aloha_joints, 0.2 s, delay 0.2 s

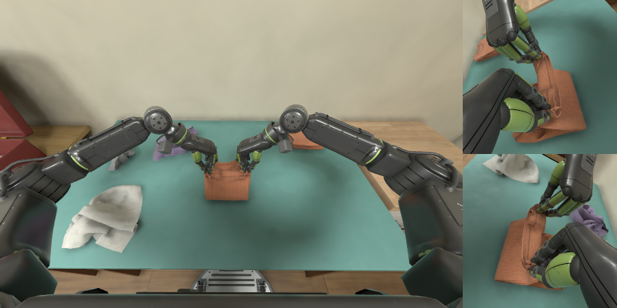R joints 72 40 -72 104 96 -66 -14, 420 -53 939, -17 3 -98, 24 97 -1, 0, tips 15 39 125, 20 53 126, 4 52 125, -13 47 122, -28 49 109. L joints 68 44 -67 105 97 -69 -17, 420 83 937, -18 -4 -98, -25 97 0, 0, tips 16 -40 125, 23 -52 126, 4 -49 125, -13 -47 122, -28 -49 110. Torso joints 402. Base. Head 0 48. Camera 101 0 1369, 67 0 -74, 0 -100 0
[1.178, 0.768, -1.161, 1.839, 1.692, -1.202, -0.299, 0.00, 0.016, -0.040, 0.125, 0.023, -0.052, 0.126, 0.004, -0.049, 0.125, -0.013, -0.047, 0.122, -0.028, -0.049, 0.110, 1.255, 0.696, -1.254, 1.818, 1.684, -1.159, -0.248, 0.00, 0.015, 0.039, 0.125, 0.020, 0.053, 0.126, 0.004, 0.052, 0.125, -0.013, 0.047, 0.122, -0.028, 0.049, 0.109, 0.402, 0.000, 0.000, 0.000, 0.002, 0.836]

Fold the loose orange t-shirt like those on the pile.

[1.172, 0.679, -1.155, 1.615, 1.776, -1.269, -0.466, 0.00, 0.017, -0.061, 0.117, 0.020, -0.040, 0.121, 0.004, -0.043, 0.122, -0.013, -0.047, 0.122, -0.028, -0.049, 0.110, 1.231, 0.610, -1.236, 1.593, 1.782, -1.218, -0.427, 0.00, 0.017, 0.058, 0.117, 0.020, 0.041, 0.121, 0.004, 0.047, 0.123, -0.013, 0.047, 0.122, -0.028, 0.049, 0.109, 0.402, 0.000, 0.000, 0.000, 0.005, 0.835]
